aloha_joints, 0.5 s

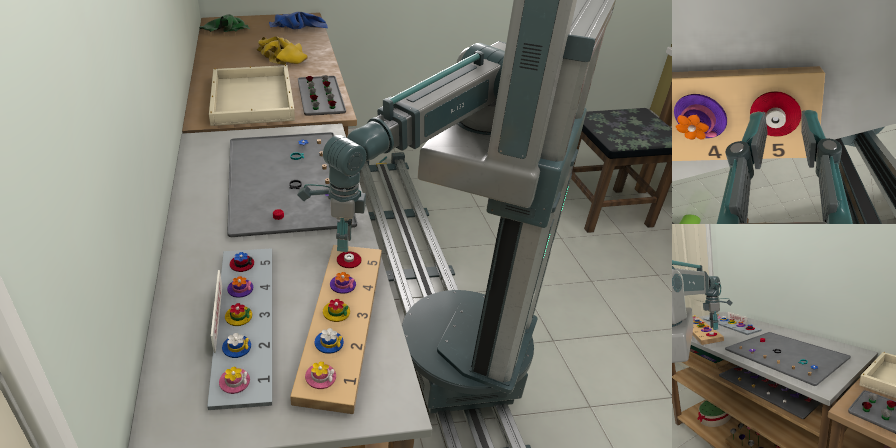R joints -67 83 11 11 0 -83 49, 238 441 80, 0 0 -100, 31 -95 0, 32. Torso joints 656. Base. Camera -261 1426 944, 38 -71 -59, -89 -46 0
[-1.166, 1.450, 0.011, 0.011, 0.004, -1.448, 0.855, 0.34, 0.656, 0.000, 0.000, 0.000]

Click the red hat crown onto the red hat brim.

[-0.902, 1.480, 0.022, 0.022, 0.003, -1.480, 0.592, 0.44, 0.656, 0.000, 0.000, 0.000]
